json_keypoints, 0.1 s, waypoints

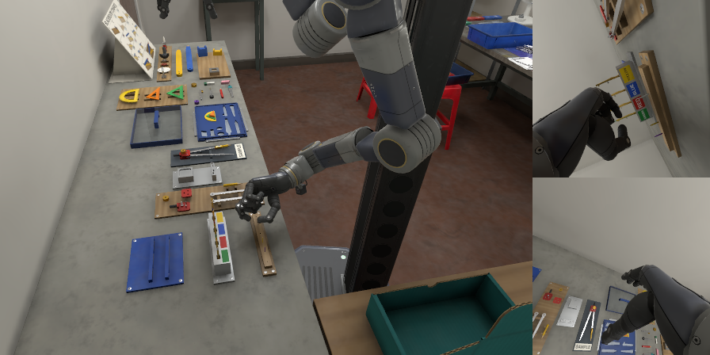R 426 -43 469, 0 0 -100, 100 0 0, 96, tips 15 -12 123, 21 106 124, 4 106 125, -13 107 122, -28 104 102. L 257 238 78, 17 94 -30, -98 18 -1, 5, tips 17 -32 106, 18 -61 108, 7 -44 74, -10 -40 66, -22 -39 60. Base. Camera 187 850 700, 5 -78 -62, -100 -7 0
{"right": {"points": [426.5, -42.8, 588.8, 368.3, -43.0, 468.9, 484.3, -43.0, 468.7], "thumb": [14.9, -12.0, 123.1], "index": [21.1, 105.6, 124.2], "middle": [3.9, 106.3, 125.3], "ring": [-12.6, 106.7, 121.6], "little": [-28.2, 104.3, 102.2]}, "left": {"points": [236.6, 125.2, 113.7, 244.7, 240.1, 78.0, 269.4, 235.7, 78.2], "thumb": [17.3, -32.4, 106.0], "index": [18.3, -61.4, 107.6], "middle": [6.5, -43.6, 73.8], "ring": [-9.6, -40.0, 65.8], "little": [-21.5, -39.2, 59.7]}, "base": [0.0, 0.0, 0.000]}

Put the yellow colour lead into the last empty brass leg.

{"right": {"points": [426.5, -42.6, 588.7, 368.5, -42.7, 468.7, 484.5, -42.8, 468.7]}, "left": {"points": [226.8, 137.1, 72.6, 224.7, 251.0, 33.2, 248.7, 248.9, 33.2], "thumb": [17.4, -33.1, 106.0], "index": [18.3, -61.3, 107.6], "middle": [6.5, -43.6, 74.0], "ring": [-9.7, -40.9, 66.1], "little": [-21.4, -39.2, 59.8]}, "base": [0.6, 0.0, 0.000]}
